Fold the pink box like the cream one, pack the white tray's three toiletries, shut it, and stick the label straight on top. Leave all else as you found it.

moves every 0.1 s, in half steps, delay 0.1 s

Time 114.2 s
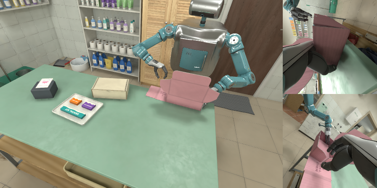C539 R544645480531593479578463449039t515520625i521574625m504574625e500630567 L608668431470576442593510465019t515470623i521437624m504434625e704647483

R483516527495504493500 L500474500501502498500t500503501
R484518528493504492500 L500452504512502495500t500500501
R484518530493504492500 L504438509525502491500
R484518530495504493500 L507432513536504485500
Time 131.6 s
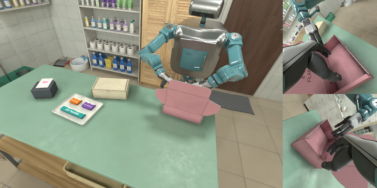C539 R548647432493592462590490458038t515520625i521573625m504573625e515621525 L588644421497600492594500465075t515498625i521408625m504408626e661617457

R487496593515500476500e455514569 L525500578
R484496612513498473500e450516591 L528498589
R478498630511496472500 L531498602e553536516
R474500646510496469500 L532498611
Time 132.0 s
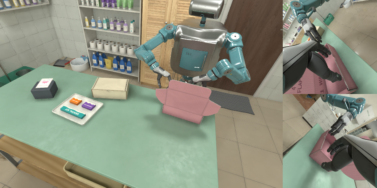C539 R545645455512596473587477457040t515519625i521574625m504574625e506624539 L594644440497600491594500465075t515498625i521408625m504408626e672627460

R472502658508496465500 L533500619
R472502663506494464500 L533500621
R476500638505494471500 L530500603
R489500574 L517500555503502499500
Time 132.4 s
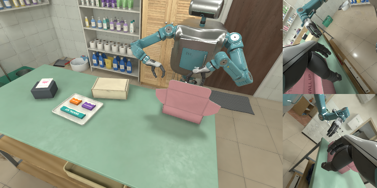C539 R540645488535591478581459458040t515519625i521574625m504574625e497624571 L601643465497600491594500465075t515498625i521408625m504408626e682634464

L503502515
hold
R500502500501500498500
R499500502
